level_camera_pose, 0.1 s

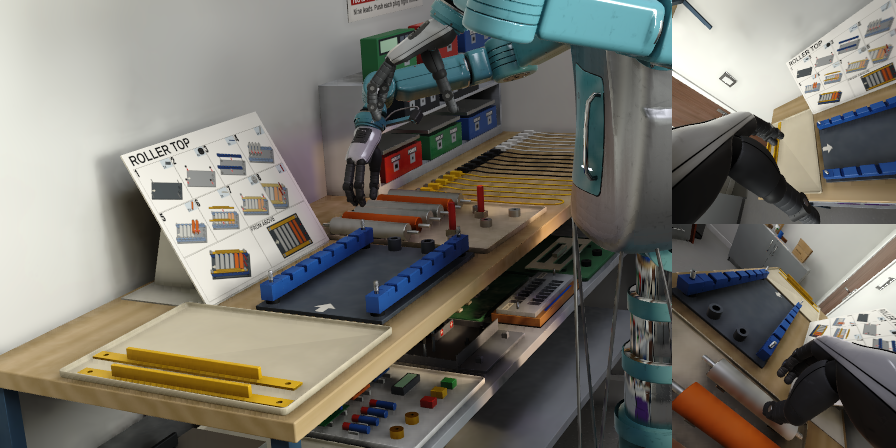R 21 535 2181, 0 100 -1, -51 0 -86, 38, tips 15 20 125, 21 74 125, 5 74 125. L 100 286 1713, 0 100 0, 100 0 0, 96, tips 15 12 123, 21 -106 124, 4 -106 125. Base. Camera 623, -2 26 97, 100 8 0
R505634795500600499449500414038t500500500i500500500m500500500 L525572678500600500600500500096t500500500i500500500m500500500 B500500500

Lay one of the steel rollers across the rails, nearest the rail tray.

R505635795500600500448500415038i500501500
